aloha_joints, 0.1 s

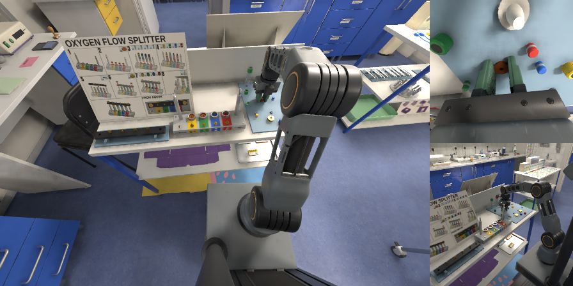R joints 7 25 90 0 65 -13, 542 -63 21, 0 0 -100, 10 -100 0, 23. Torso joints 302. Base. Camera 8 166 495, 52 -1 -86, -1 -100 0
[0.130, 0.433, 1.565, 0.002, 1.139, -0.227, 0.25, 0.302, 0.000, 0.000, 0.000]

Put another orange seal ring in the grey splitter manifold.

[0.130, 0.433, 1.565, 0.002, 1.139, -0.227, 0.19, 0.302, 0.000, 0.000, 0.000]
